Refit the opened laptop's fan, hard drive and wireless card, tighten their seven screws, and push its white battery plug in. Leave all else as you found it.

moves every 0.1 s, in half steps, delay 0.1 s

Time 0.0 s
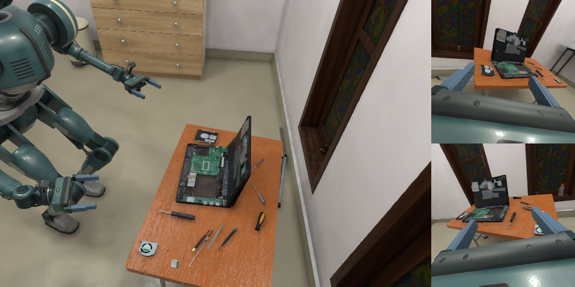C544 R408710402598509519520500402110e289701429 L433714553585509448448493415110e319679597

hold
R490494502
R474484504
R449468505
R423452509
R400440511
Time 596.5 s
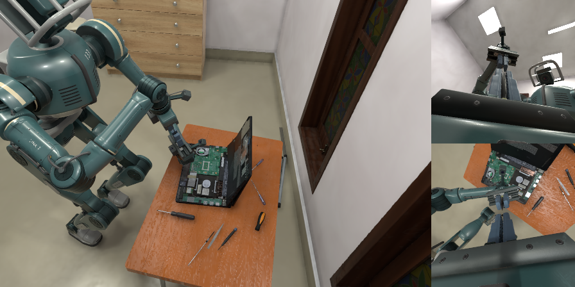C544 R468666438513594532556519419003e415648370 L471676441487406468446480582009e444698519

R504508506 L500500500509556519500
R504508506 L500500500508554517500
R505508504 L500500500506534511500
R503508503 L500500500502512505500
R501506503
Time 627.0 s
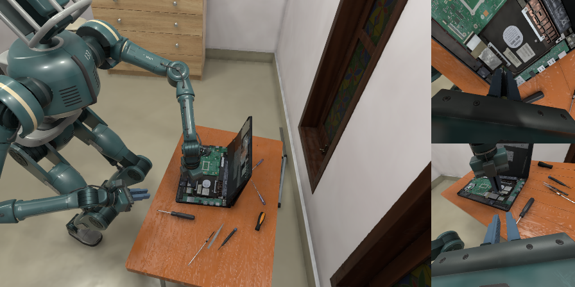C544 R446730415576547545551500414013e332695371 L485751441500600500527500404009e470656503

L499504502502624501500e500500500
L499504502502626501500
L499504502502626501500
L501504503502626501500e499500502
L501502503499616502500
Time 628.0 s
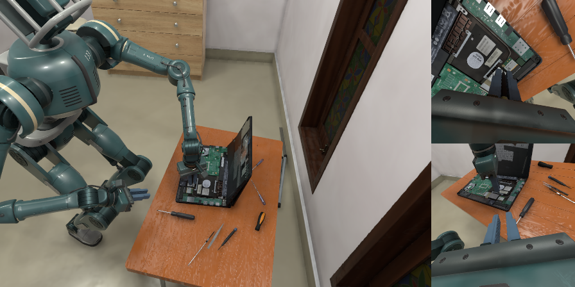C544 R446730415576547545551500414013e332695371 L485750442500600500407500462009e470655505

hold
L501502498500450500500e499498493
L501502498500400500500
L501500498500378500500
L500500500500376500500e499498502
L500500500498376499500
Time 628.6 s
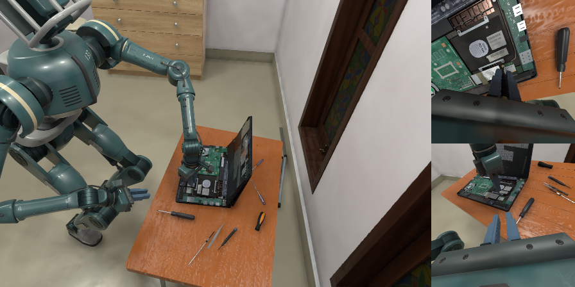C544 R446730415576547545551500414013e332695371 L485750441500600500452500412009e470656504

L498500499498378499500e501496498
L497500501500376500500
L500500500500376500500
L501500498500376500500e499500497
L500500500500376500500
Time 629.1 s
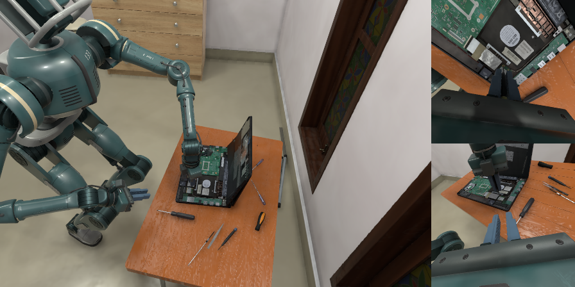C544 R446730415576547545551500414013e332695371 L485750441500600500557500418009e470656504

L501498498498376499500e501496498
L500500500498376499500
L501500498500378500500e499498497
L500502500500378500500
L500500500498376499500e501498498
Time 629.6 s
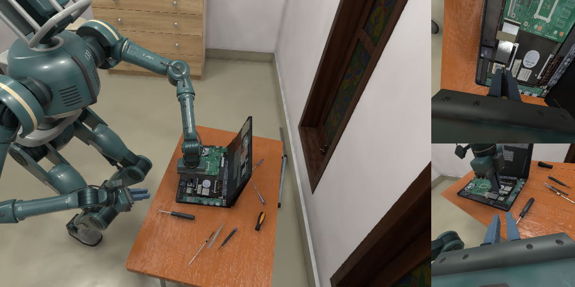C544 R446730415576547545551500414013e332695371 L485750441500600500599500515009e470655503

L500500500498376499500
L502500501498376499500e501498498
L502500501499376502500
L500498500498376499500
L500500500498378499500e501498498
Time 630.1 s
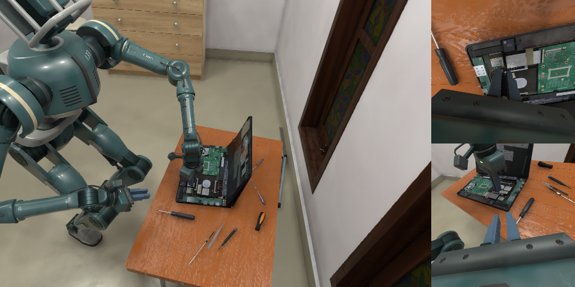C544 R446730415576547545551500414013e332695371 L485750441500600500529500596009e470655504

L500502500500378500500
L502500501500376500500
L499502502498374499500e501498503
L499502502498376499500
L500502500498378499500e500498500
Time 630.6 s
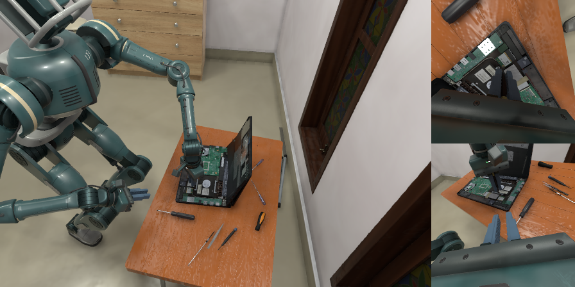C544 R446730415576547545551500414013e332695371 L485750442500600500427500568009e470655504

L500504500500394500500
L500506500500476500500
L500508500500564500500e499504497
L500506500500612500500e499500497
L501506498500624500500
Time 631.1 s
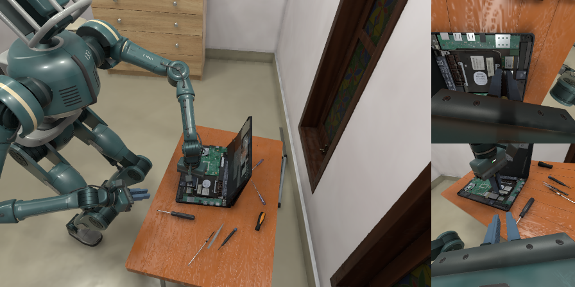C544 R446730415576547545551500414013e332695371 L485751441500600500414500550009e470656503

L501506498502626501500
L500504500502626501500e499502497
L500504500500626500500
L498504499500626500500
L498504499500626500500e500502500
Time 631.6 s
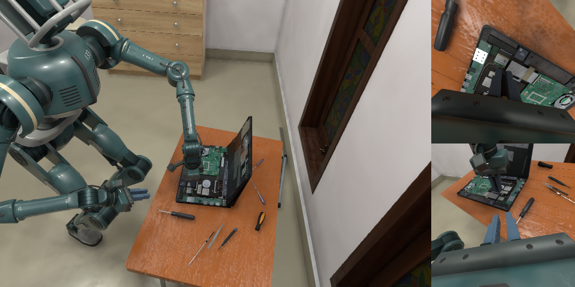C544 R446730415576547545551500414013e332695371 L485751441500600500507500600009e470656503

L498504499502626501500
L498504499502626501500e499500497
L498504499502624501500
L497504501500626500500e501500498
L497504501500626500500
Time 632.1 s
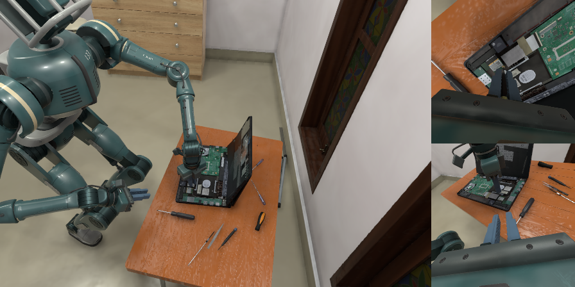C544 R446730415576547545551500414013e332695371 L485751441500600500593500538009e470656503

L499504502502626501500
L499504502502628501500e500502500
L499504502502626501500
L499504502502624501500
L499504502502624501500e499500497
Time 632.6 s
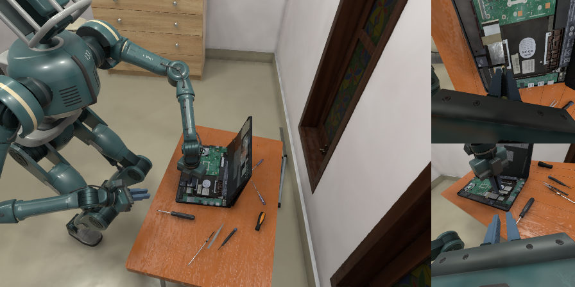C544 R446730415576547545551500414013e332695371 L485751441500600500575500434009e470656504

L499504502502626501500
L499504502500626500500
L499504502500628500500e502502501
L499504502502626501500
L500504500502626501500
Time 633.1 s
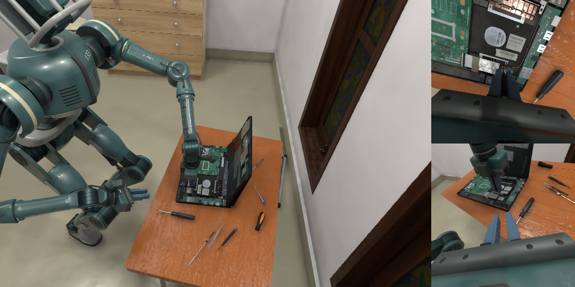C544 R446730415576547545551500414013e332695371 L485751441500600500473500404009e470656504

L500504500502624501500e498502499
L500504500500618500500
L500498500500578500500
L499492502
L500490500500506500500
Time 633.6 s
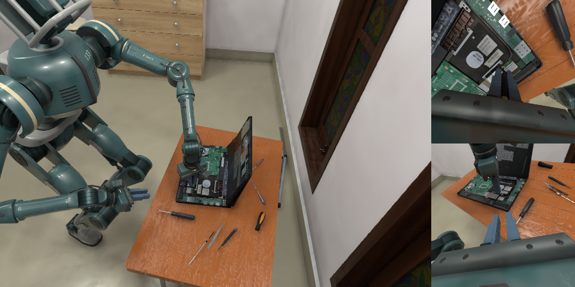C544 R446730415576547545551500414013e332695371 L485751441500600500408500460009e470656504

hold
L500500500
hold
L500500500500492500500
L500500500500454500500e500496496
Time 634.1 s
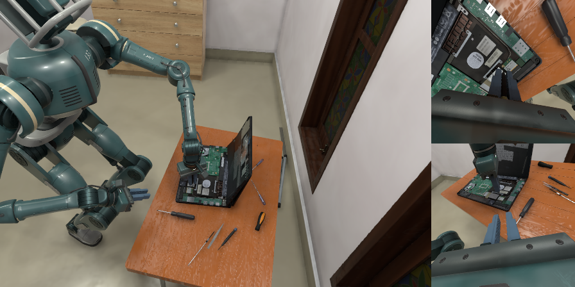C544 R446730415576547545551500414013e332695371 L485750441500600500409500459009e470656504

L500502500500412500500
L500500500500390500500e500498496
L497500501500386500500
L500500500498384499500e502496496
L500502500498384499500
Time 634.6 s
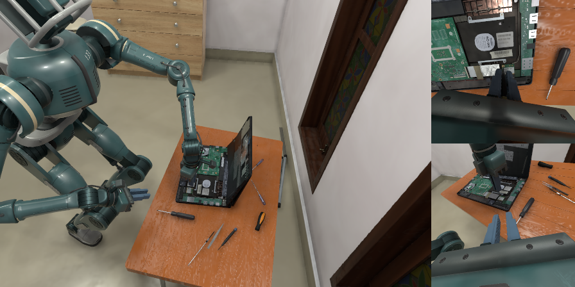C544 R446730415576547545551500414013e332695371 L485750442500600500477500403009e470655504

L500500500500384500500
L498500499500384500500e499500502
L500500500500384500500
L501500498498384499500e500498500
L500500500498384499500
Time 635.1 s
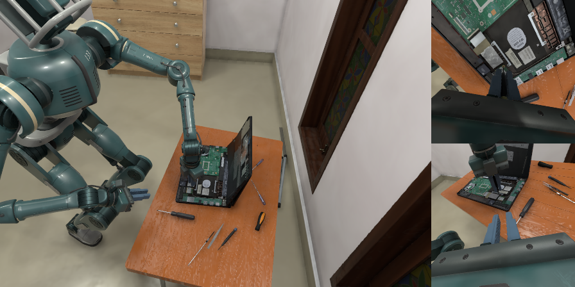C544 R446730415576547545551500414013e332695371 L485750441500600500573500432009e470655504

L500500500500384500500e499496497
L500500500500386500500
L501498498498386499500
L500500500498384499500e501500498
L502500501500384500500
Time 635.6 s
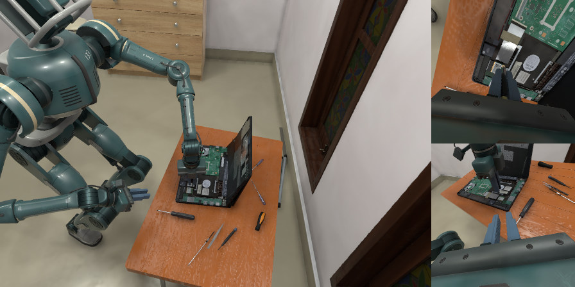C544 R446730415576547545551500414013e332695371 L485750441500600500596500528009e470655504

L501502498500384500500
L500504500497384501500e501500498
L500504500498384499500
L502502501498400499500
L500506500500478500500
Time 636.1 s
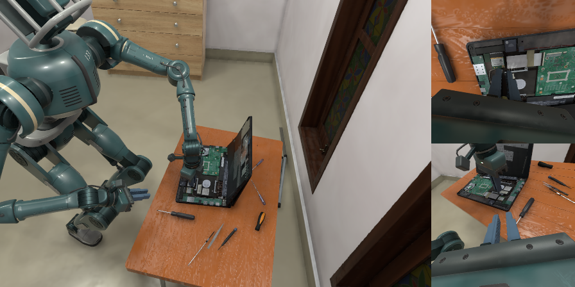C544 R446730415576547545551500414013e332695371 L485751441500600500528500596009e470656503

L500508500500564500500e498504499
L498506499502610501500e498500495
L498506499502620501500
L498506499502622501500
L497506501500622500500e500502500
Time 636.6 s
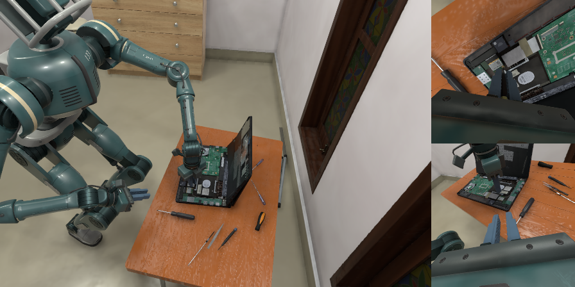C544 R446730415576547545551500414013e332695371 L485751441500600501589499545009e470656503

L497506501499624502500
L497506501501622503500
L497506501502622501500e499502497
L497506501502624501500
L497506503502624501500
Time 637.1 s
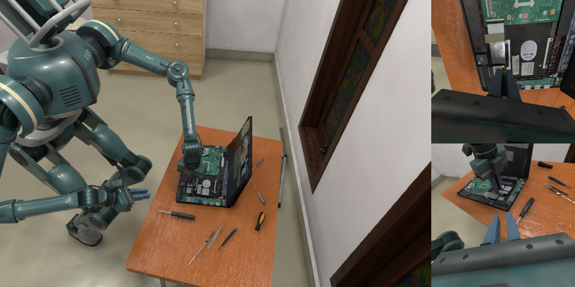C544 R446730415576547545551500414013e332695371 L485751441500600500581500441009e470656503

L498506504502622501500e500502500
L498506504500622500500
L499506502502622501500
L499506502502622501500e499502497
L499506502502616501500
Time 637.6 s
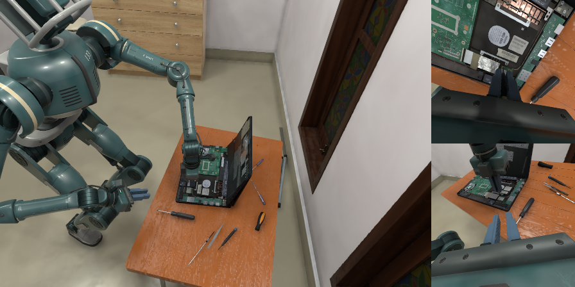C544 R446730415576547545551500414013e332695371 L485751441500600500486500401009e470656503

L499506502502576501500
hold
L499506502500506500500
hold
hold
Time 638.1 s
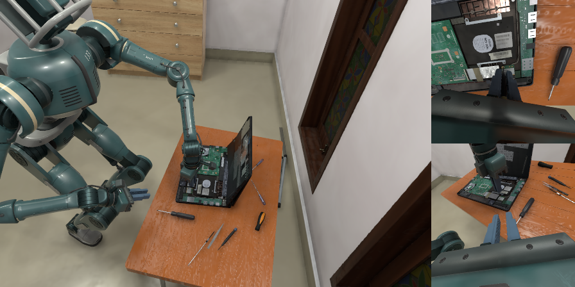C544 R446730415576547545551500414013e332695371 L485751441500600500455500411009e470656504

L499504502500496500500
L499504502500492500500
L499504502500504500500
L499502502502516501500
L499502502502510501500
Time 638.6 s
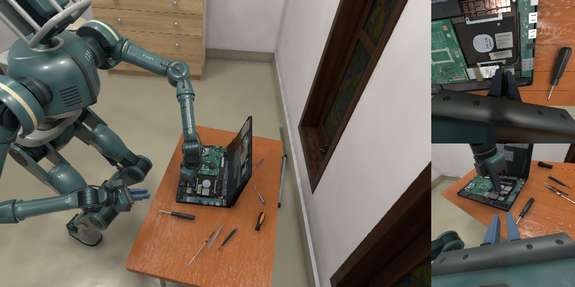C544 R446730415576547545551500414013e332695370 L485751441500600500453500412009e470656504

L499502502500498500500
L500502500500494500500
hold
hold
L500502500500508500500
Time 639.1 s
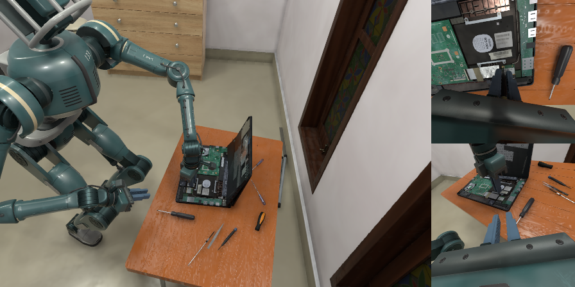C544 R446730415576547545551500414013e332695370 L485751441500600500454500411009e470657504

L500504500500516500500
L500504500500530500500e499496497
L500504500500542500500
L500504500500552500500
L500504500500558500500
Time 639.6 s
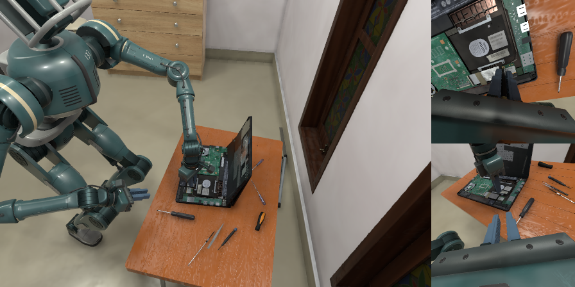C544 R446730415576547545551500414013e332695371 L485751441500600500430500428009e470656503

L500504500500558500500
L500504500500554500500
L500504500500536500500
hold
hold
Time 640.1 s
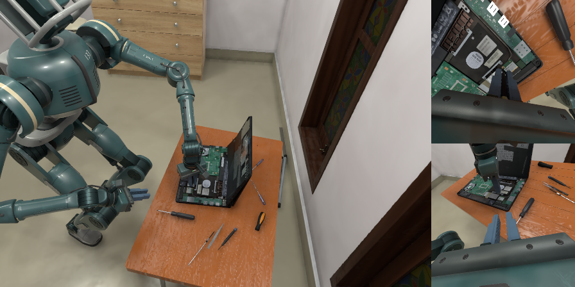C544 R446730415576547545551500414013e332695371 L485751441500600500410500457009e470657504

hold
L499502502
L499498502
L500494500e502490495
L500490500
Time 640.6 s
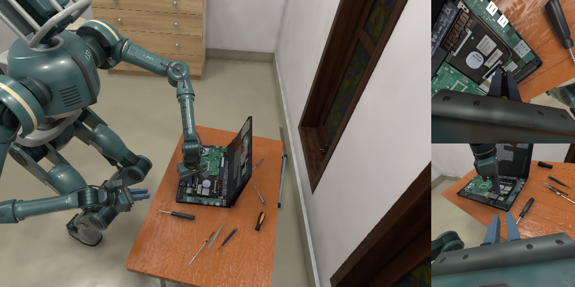C544 R446730415576547545551500414013e332695371 L485751442500600500409500457009e470656504

hold
L500498500
hold
hold
L500488500
L498474499
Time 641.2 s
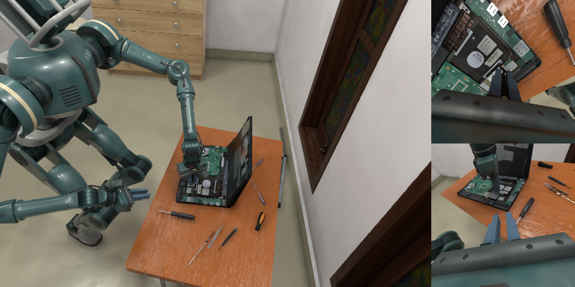C544 R446730415576547545551500414013e332695371 L485749441500600500409500458009e470654504

L493458497498492504500
L484450493494478508500
L471452487489456515500
R502498501500500500508 L459458479485434524500e508486530
R509488500496494505500 L448466474483418532500e507496534
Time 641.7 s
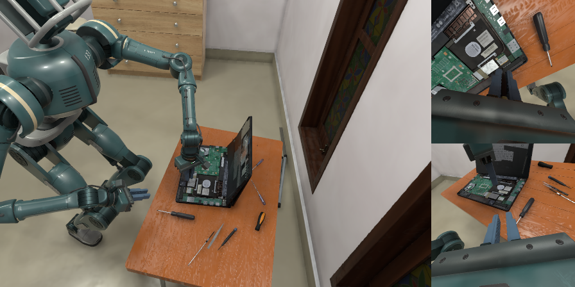C544 R446730415576547545551500414013e332695371 L479738439491599492427488433009e473649510

R522474501491486509500 L445468471483408536500e505502537
R538452504487470514500 L449466472485402542500e504504544
R545430507485456519500 L457460474488400545500e503502546
R546412510482444520500 L466454478491402549500e503500547
R540404514481438518500 L473448481494404552500e502496545
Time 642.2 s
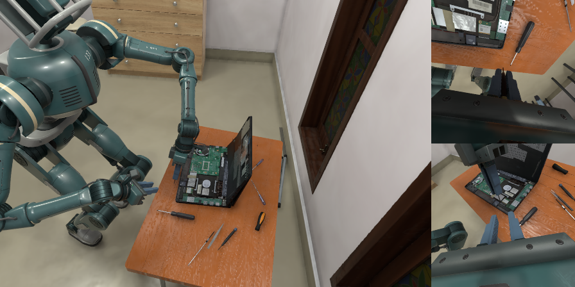C544 R455716417553562558574499433021e355690361 L467727432474590464511466407009e474649521

R530422520485442513500 L480442486496406557500e501492547
R522450523489454510500 L485440489497410560500e499490550
R516486527493474506500 L492440494498418556500e498488547
R514510526497490501500 L497446497498428552500e497484545
R510520522 L498458499500446539500
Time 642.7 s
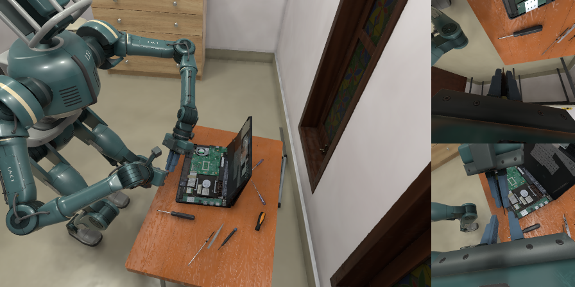C544 R461706423527571565592500462021e377686361 L464712429470574440584490446009e474646533

R507516514500500500500 L500474500500464529500
R504510506 L500486500500484513500
hold
R500500500 L500500500500500500500
hold
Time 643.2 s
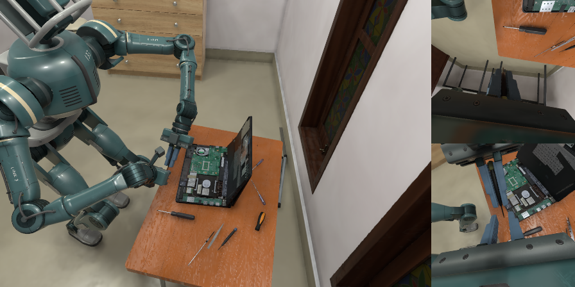C544 R462708425527571565593500462021e378687363 L464709430471571435592502461009e473644536

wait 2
R501502503500500500491
R502504505
R504510511
R507512514
R508514517
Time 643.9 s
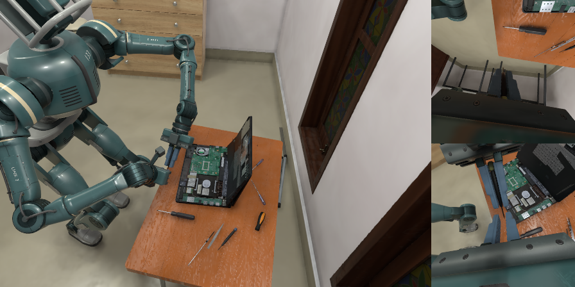C544 R463710426527571565593500462012e379688364 L464709430471570435592502461009e473645536

R507512514
R506512511
R503508508
hold
hold
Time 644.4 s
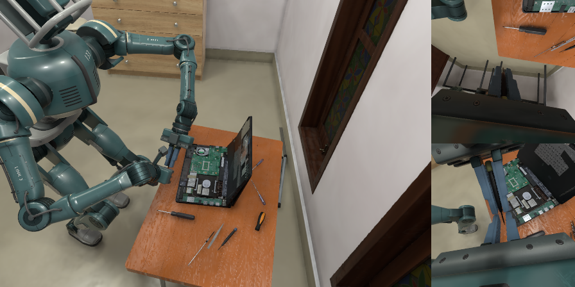C544 R464712430527571565593500462012e380689366 L464709430471570435592502461009e473645536

R502500501500500500487
hold
hold
hold
hold
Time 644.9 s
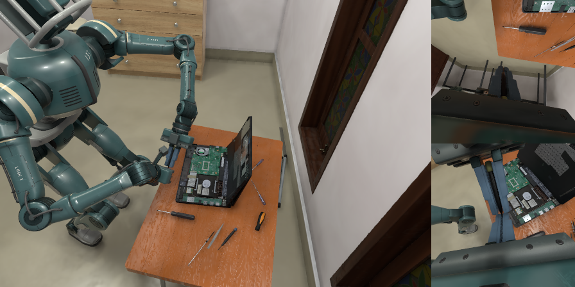C544 R464712430527571565593500462001e380689366 L464709429471570435592502461009e473645536

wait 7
L499500502500500500519
hold
L500500500
hold
hold
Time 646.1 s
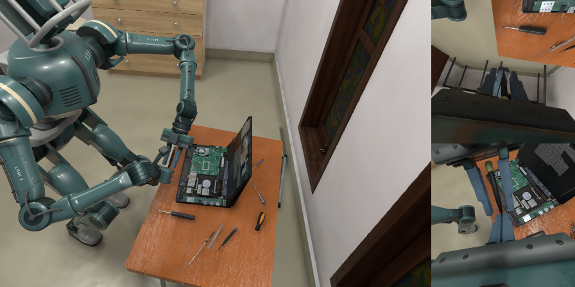C544 R464712430527571565593500462001e380689366 L464709430471570435592502461028e473644536

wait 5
L502494505
L505486513
L512470527
L517456541
L522448548
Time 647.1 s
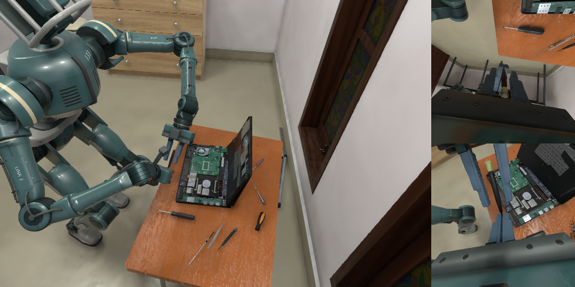C544 R464712430527571565593500462001e380689366 L466703435471571435592502461028e472642542

L523444550
L518452543e486476544
L515464533
L509480519
L503492508
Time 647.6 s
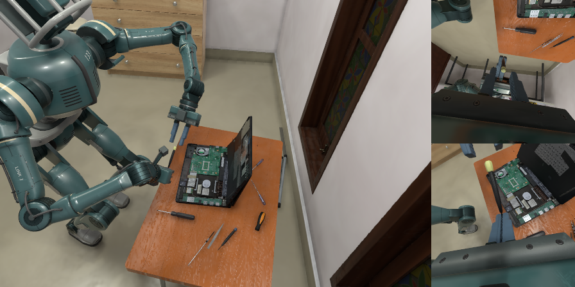C544 R464713430527571565593500462001e380689366 L471692445471570435592502461028e469638552

hold
hold
hold
L506510505498508490503
R500496500503500499500 L516522509496518476500
R502484501512502492500 L529540518494532455500
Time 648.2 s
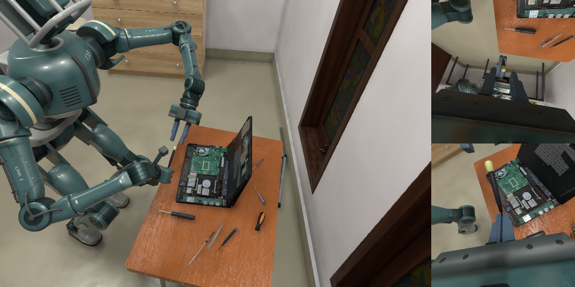C544 R464712430527571565593500462001e380689366 L472693446472571436590497457031e469639553

R504466502523502484500 L542554524493544438500e497512507
R511438496540504470500 L556570532496550423500e495512511
R520410485556512455500e439536518 L569580541498552413500e494516513
R525394459563526450500e428542533 L580586552507548413500e492516514
R531388433561538449500 L585588563517542415500e494512508
